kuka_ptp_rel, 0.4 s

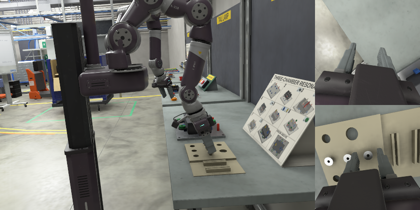R joints 13 39 59 98 0 -36 -1, 338 -251 43, 33 -7 -94, -20 -98 1, 42. L joints 36 33 38 114 0 -30 0, 348 397 136, 34 25 -91, 58 -81 0, 50. Torso joints 884. Base. Camera -23 -1097 410, 19 96 -21, 98 -21 -7

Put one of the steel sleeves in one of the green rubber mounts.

R: PTP_REL {A1 0.26, A2 2.37, A3 0.01, A4 -2.32, A5 -0.16, A6 -0.07, A7 -0.11}
L: PTP_REL {A1 0.02, A2 -0.02, A3 0.03, A4 0.04, A5 -0.02, A6 -0.06, A7 0.00}
